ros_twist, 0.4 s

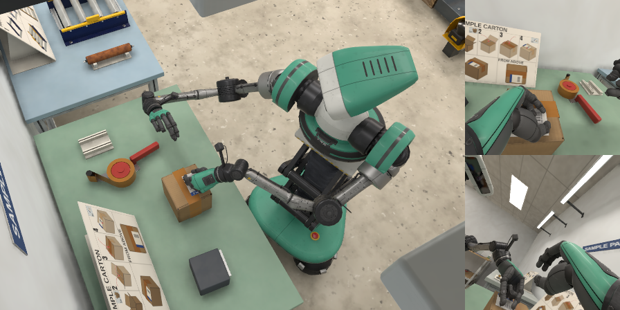R 471 -411 237, 29 90 -31, 14 29 95, 14, tips 15 32 124, 24 61 125, 6 61 125, -10 41 65, -21 39 59. L 509 -300 139, -8 -71 -70, -99 13 -1, 8, tips 15 -31 124, 15 -64 125, 6 -43 74, -10 -40 66, -21 -39 60. Base. Camera 1021 292 1577, -41 -32 -86, -67 74 5

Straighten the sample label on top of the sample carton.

right_twist: {linear: {x: 0.000, y: 0.000, z: 0.000}, angular: {x: 0.00, y: 0.00, z: 0.00}}
right_gripper: {position: 0.014}
right_thumb: {thumb_x: 0.000, thumb_y: 0.000, thumb_z: 0.000}
right_index: {index_x: 0.000, index_y: 0.000, index_z: 0.000}
right_middle: {middle_x: 0.000, middle_y: 0.000, middle_z: 0.000}
right_ring: {ring_x: 0.000, ring_y: -0.003, ring_z: 0.002}
right_little: {little_x: 0.000, little_y: 0.000, little_z: 0.000}
left_twist: {linear: {x: 0.010, y: 0.026, z: 0.000}, angular: {x: 0.00, y: 0.00, z: 0.00}}
left_gripper: {position: 0.014}
left_thumb: {thumb_x: 0.000, thumb_y: 0.002, thumb_z: 0.002}
left_index: {index_x: 0.000, index_y: 0.000, index_z: 0.000}
left_middle: {middle_x: 0.000, middle_y: 0.000, middle_z: 0.000}
left_ring: {ring_x: 0.000, ring_y: 0.000, ring_z: 0.000}
left_little: {little_x: 0.000, little_y: 0.000, little_z: 0.000}
cmd_vel: {linear: {x: 0.000, y: 0.000}, angular: {z: 0.000}}
